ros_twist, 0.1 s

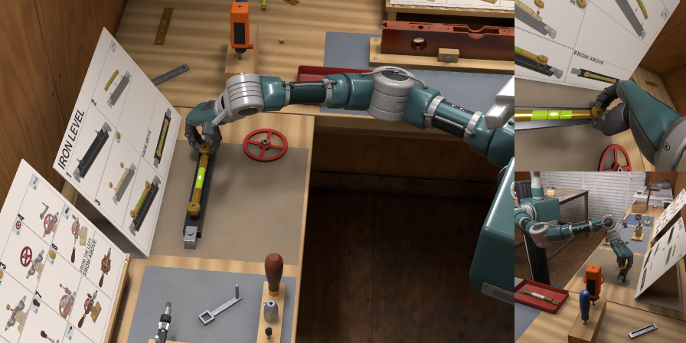R 745 -26 62, 0 0 -100, 99 -15 0, 19, tips 14 29 124, 24 64 125, 6 63 125, -9 40 59, -21 39 54. Base. Camera 29 1102 1426, 31 -60 -74, -89 -45 -1

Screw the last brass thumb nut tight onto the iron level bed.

twist: {linear: {x: -0.001, y: -0.002, z: 0.010}, angular: {x: 0.04, y: -0.01, z: -0.29}}
gripper: {position: 0.005}
thumb: {thumb_x: 0.000, thumb_y: 0.000, thumb_z: 0.000}
index: {index_x: 0.000, index_y: 0.000, index_z: 0.000}
middle: {middle_x: 0.000, middle_y: 0.000, middle_z: 0.000}
ring: {ring_x: -0.009, ring_y: 0.009, ring_z: -0.007}
little: {little_x: -0.004, little_y: 0.011, little_z: -0.012}
cmd_vel: {linear: {x: 0.000, y: 0.000}, angular: {z: 0.00}}
